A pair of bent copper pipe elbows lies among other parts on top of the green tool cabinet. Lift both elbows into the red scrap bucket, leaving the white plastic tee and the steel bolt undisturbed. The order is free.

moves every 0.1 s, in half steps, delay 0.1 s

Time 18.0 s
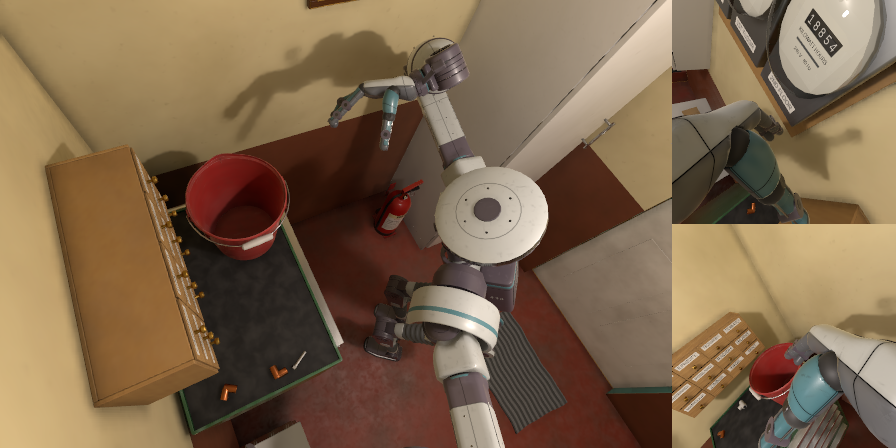C563 R537676399462556426415511552119t521486652i530630654m506630655e604723505 L488656217420550534511456589119t521513652i530370654m506370654e605698183

hold
L513500508
L531500520e526494502
L550500531e553482507
L563498540e559482509
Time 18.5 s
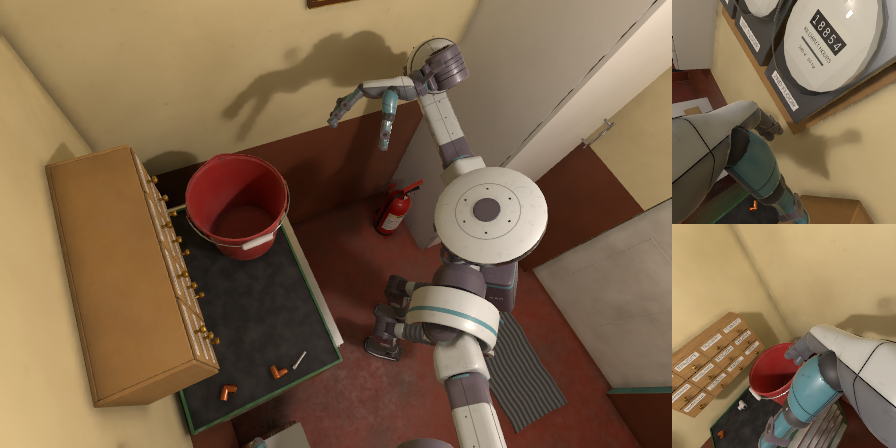C563 R536676399462556426415511552119t521486652i530630654m506630655e604723505 L494657221420549534511456589119t521513652i530370654m506370654e610697183

L567498542e551490507
L560500539e561480515
L550502534e564478517
L546500529
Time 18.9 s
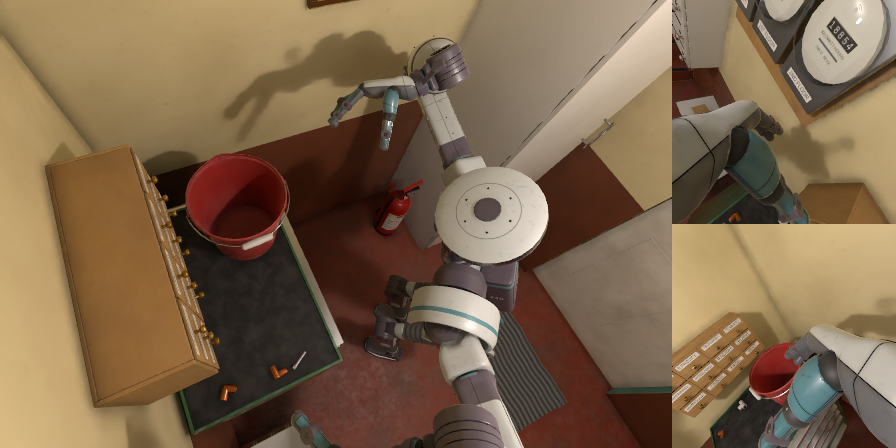C563 R537676399462556426415511552119t521486652i530630654m506630655e604723505 L507656229420549534511456589119t521514652i530370654m506370654e623693186

L532500519
L512500507
L500502500
hold
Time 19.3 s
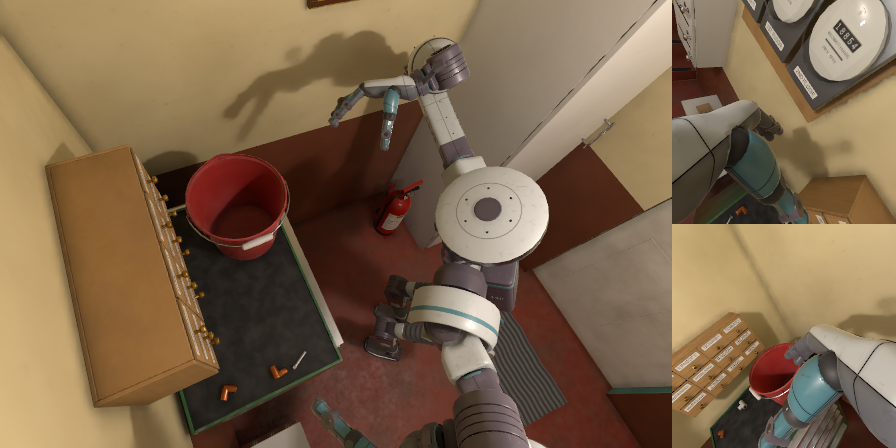C563 R537676399462556426415511552119t521486652i530630654m506630655e604723505 L512656232420549534511456589119t521514652i530370654m506370654e626693186

hold
R503496501 L501494502
R503486501e489492495 L503486501e503486501
R502472499e486484493 L503474498e506474498
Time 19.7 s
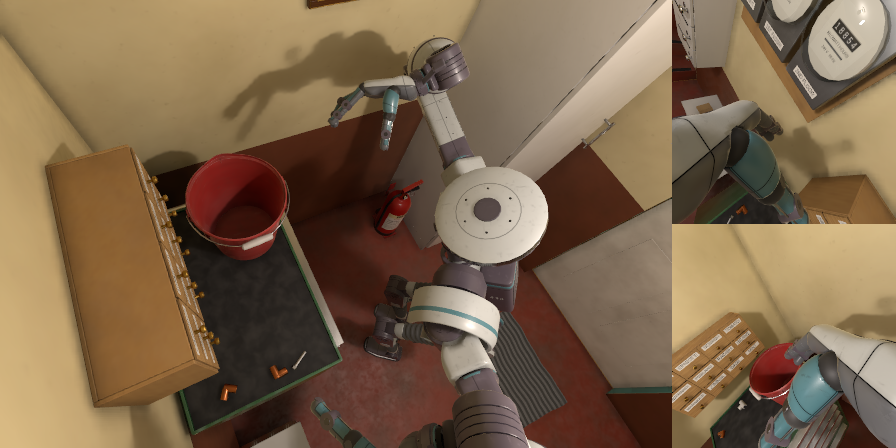C563 R537674399462556426415511552119t521486652i530630654m506630655e603722505 L512655232420549534511456589119t521514652i530370654m506370654e626691186

R502460499501500502500e490470492 L503462498501500502500e508462497
R503452498e493462493 L503454498e506454498
R504444499e492454491 L504444499e507446503
R504448499e497456492 L504448499e506450501
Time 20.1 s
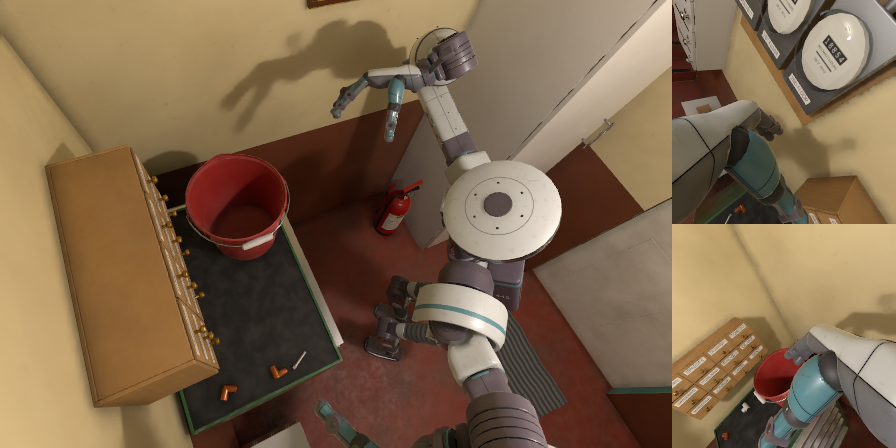C563 R538663399462556427415510552119t521486652i530630654m506630655e601714503 L513645232420549534511456589119t521514652i530370654m506370654e628681186

R503452501e501458494 L502452499e506454498
R502458499e505460497 L502458499e507458496
R502458499501500502500e508462497 L502460499501500502500e507458496
R502456499e509460496 L503458498e507456496
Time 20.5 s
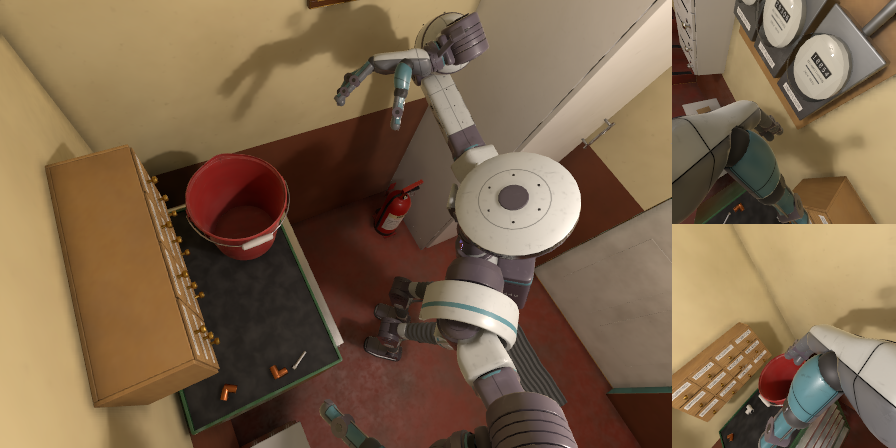C563 R538654399462556427415510552119t521486652i530630654m506630655e601705502 L513635231420548534511455589119t521514652i530370654m506370654e629671186

R502458499e512460497 L504458499e508454494
R503458501e514458495 L503456501e508452494
R503458501e514460495 L503458501e508452494
R502458499e515460494 L502460499e508452494
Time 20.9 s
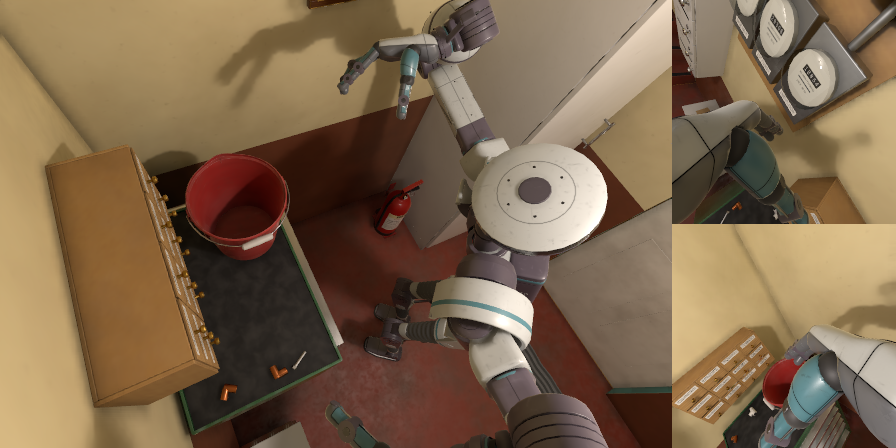C563 R539644398461556427415509552119t521486652i530630654m506630655e604696501 L514625231419548535511455589119t521514652i530370654m506370654e631660185

R502460499e518462495 L500460500e510452493
R500464500e521464495 L500462500e509452492
R498466501e523466494 L498464501e509450492
R497470502e524470493 L494468502e507448493
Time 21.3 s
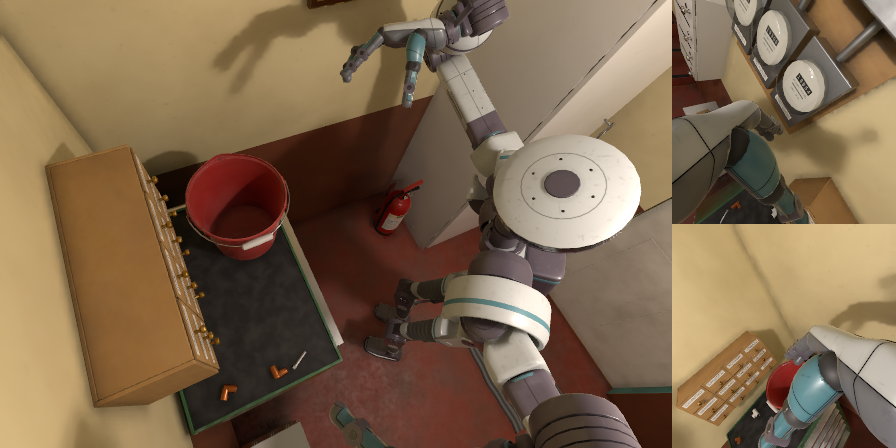C563 R539635398462556427415509552119t521486652i530630654m506630655e608687499 L514617231419548535511455589119t521514652i530370654m506370654e633649184

R492480503499502498500e529476493 L491476504e506450491
R488494503e523488494 L488490503499500498500e500462493
R486504505499500498500e508502497 L486502505499500498500
R491510504
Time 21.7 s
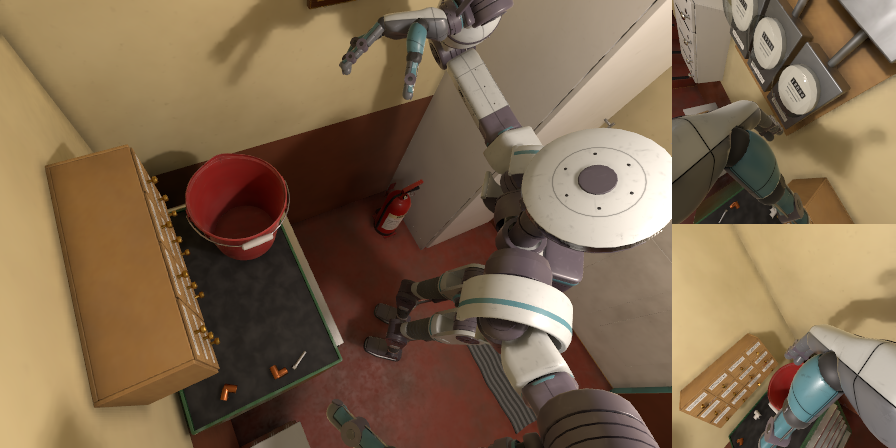C563 R537633399462556426415511552119t521486652i530630654m506630655e613685498 L512614232420550534510456589119t521514652i530370654m506370654e633640183

hold
hold
hold
L509496496500500500500
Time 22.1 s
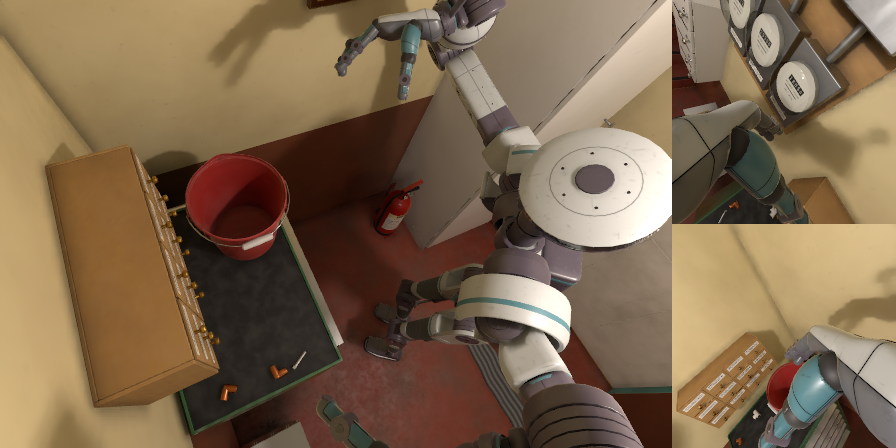C563 R536634399462556426415511552119t521486652i530630654m506630655e612685498 L511614232420549534511456589119t521514652i530370654m506370654e632641183

Ri498500500m500488500
Ri495500500m500458491
Ri493500499m501434464
Ri494500499m503444446
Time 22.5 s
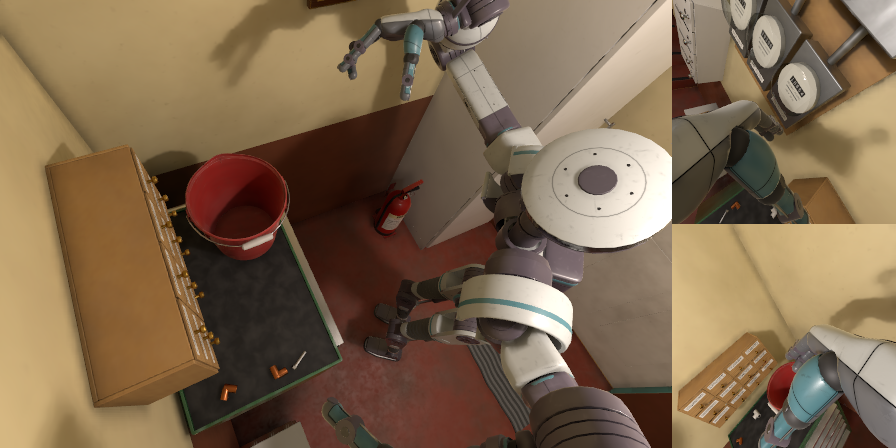C563 R537634399462556426415511552099t521486652i525629653m507583641e612685498 L511614232420550534510456589119t521514652i530370654m506370654e632641183

Rm501472457
Rm501492481
Rm501497491
Rm500500494 L500500500
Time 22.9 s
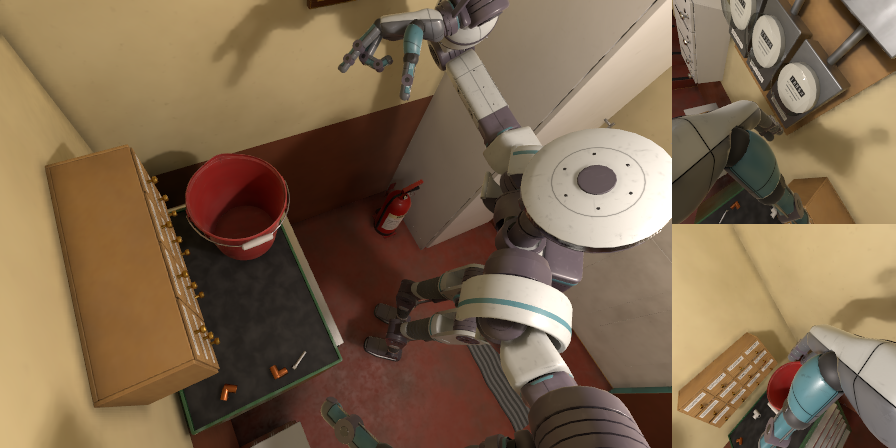C563 R537633399462556426415511552085t521486652i522629653m508554598e612685498 L512614232420550534511456589119t521514652i530370654m506370654e633641183

hold
R497506495503498501500t500503501i500490502
R493522478508494502500t500506501i500487502m500500499
R488540460512490504500t500509501i500486501
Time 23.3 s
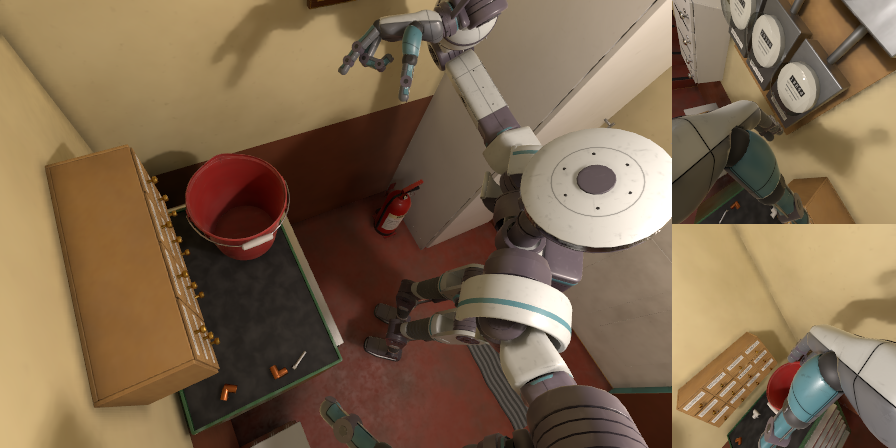C563 R536636397463558427414509551078t522489653i522620654m508555593e611686498 L511614232420550534511456589119t521514652i530370654m506370654e632641183

R481558443519484507500t500510500i500489500
R476568432522480507500t500510500i500490500
R473574429524480508500t500510500i500490497
R474578426524478508500t500510500i501490491
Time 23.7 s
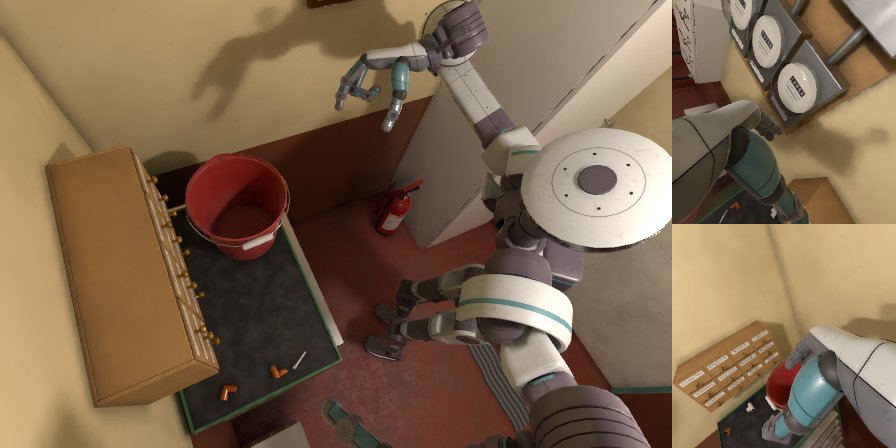C563 R531651384470568433408498539057t522502653i522605654m508555593e602690494 L511614232420550534510456589119t521514652i530370654m506370654e632641183

R478578425524478508500t500510499i502490486
R478578425524478508500t500509495i502491485
R478578425524478508500t501510488i501497492
R477580426524478508500t502511482i501497496
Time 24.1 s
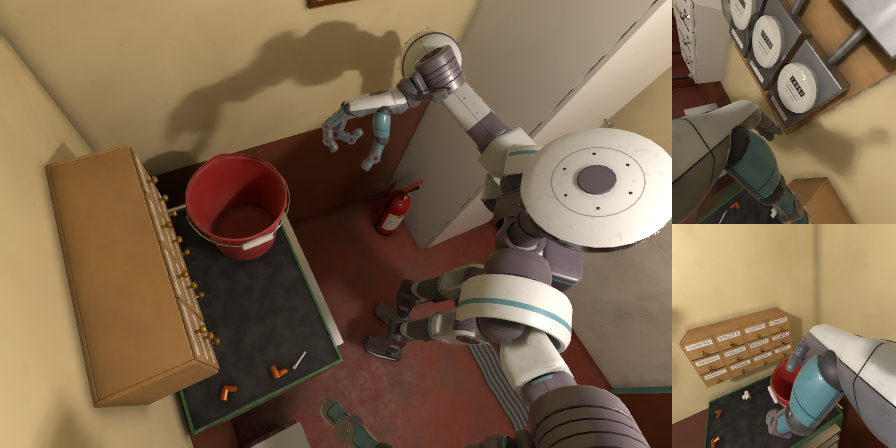C563 R527668368477578442403487521037t523516648i524593637m508555593e591695487 L512614232420550534510456589119t521514652i530370654m506370654e633641183

R477580426524480510500t502509486i501497499
R477580426524478510500t501504492
R478580425524478508500t500503498
R480580427524480508500t499499502i500498499
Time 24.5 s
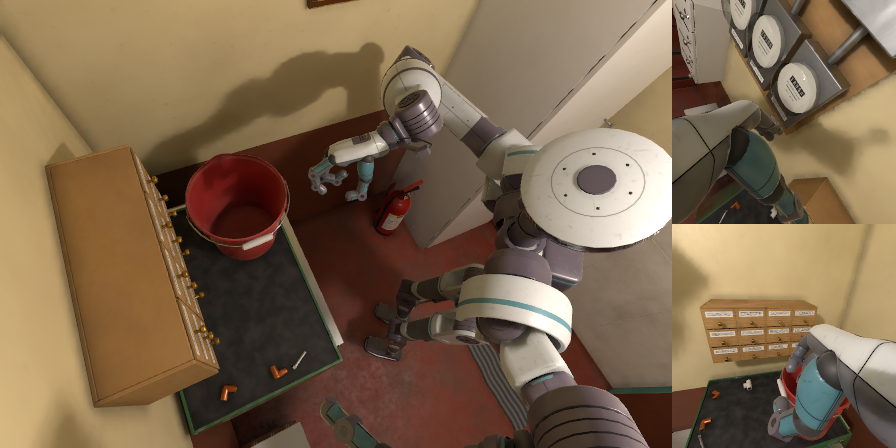C563 R521687352480587455402478502027t524525633i525590636m508555593e580699478 L511614232420550534510456589119t521514652i530370654m506370654e633641183

R480580427524478510500t500501501i500496498m500500498
R480580427524478510500t500500499i499500500m500499500
R480582427523478509500t500500499i500501500m500500501
R480582427523478509500t500501499i499502501
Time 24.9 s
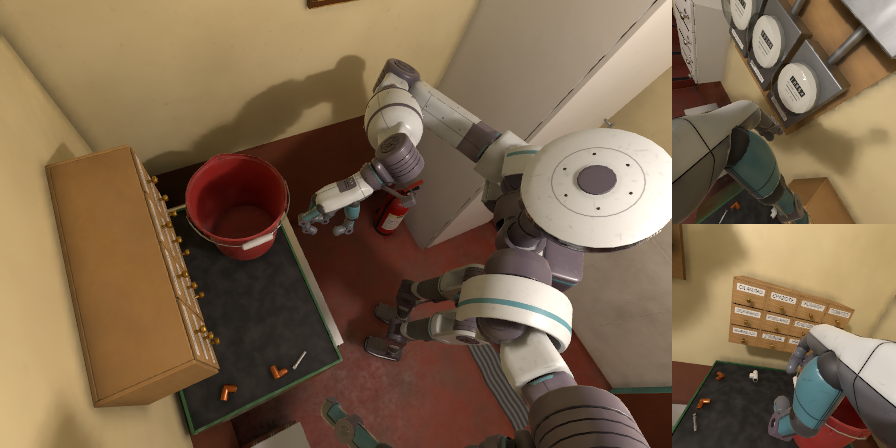C563 R517705337481593468405474481025t524525634i525588635m508554593e569703467 L512614232420550534510456589119t521514652i530370654m506370654e633641183

R481582426524478510500i500501500
R481582426524480510500
R481582426524480510500
R482582427524478510500
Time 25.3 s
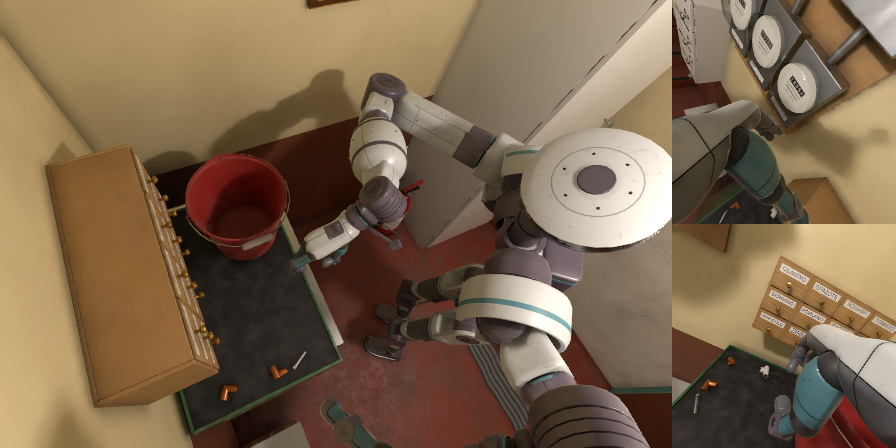C563 R512723321478596483412473461025t524526633i525589635m508555593e559706454 L512614232420550534510456589119t521514652i530370654m506370654e633641183

R482584427523478509500
R482584427523478509500
R482584427524478510500
R482584427522480512500
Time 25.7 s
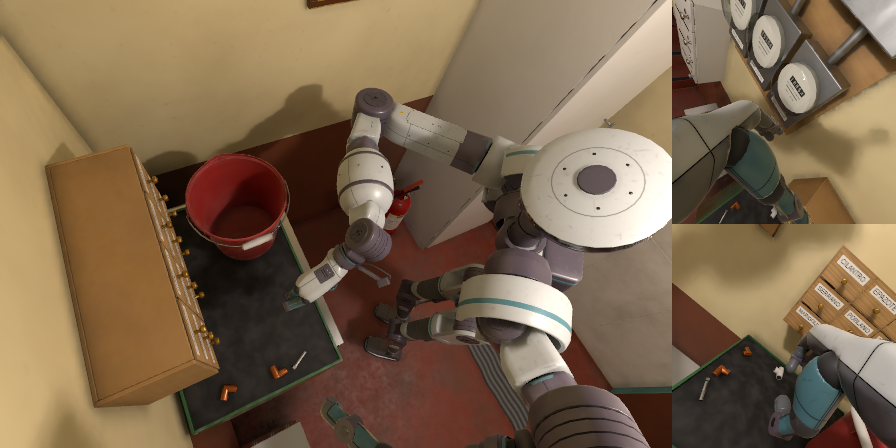C563 R508742306473596497422477442025t524526633i525589635m508555593e551708439 L512614232420550534510456589119t521514652i530370654m506370654e633641183

R483584429522480512500
R483584429522478512500e475516423
R485582431522478512500e477516424
R485580435521480510500e483532425
